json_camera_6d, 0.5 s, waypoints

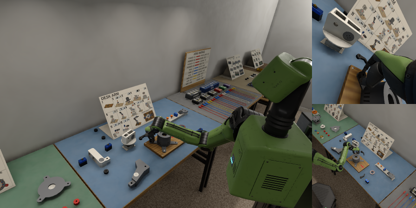R -31 234 1243, 12 82 55, -52 -43 74, 9, tips 13 31 124, 16 65 126, 7 45 70, -10 42 62. Base. Camera 826, 6 -88 -46
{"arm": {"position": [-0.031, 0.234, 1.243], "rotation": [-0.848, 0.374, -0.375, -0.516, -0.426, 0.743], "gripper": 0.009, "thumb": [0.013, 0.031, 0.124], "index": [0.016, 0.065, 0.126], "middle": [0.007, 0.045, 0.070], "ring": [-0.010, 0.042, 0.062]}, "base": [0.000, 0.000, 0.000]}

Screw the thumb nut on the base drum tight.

{"arm": {"position": [-0.030, 0.233, 1.243], "rotation": [-0.849, 0.371, -0.376, -0.516, -0.426, 0.743], "gripper": 0.013, "thumb": [0.002, 0.029, 0.124], "index": [0.029, 0.066, 0.125], "middle": [0.007, 0.045, 0.069], "ring": [-0.010, 0.042, 0.062]}, "base": [0.000, 0.000, 0.000]}
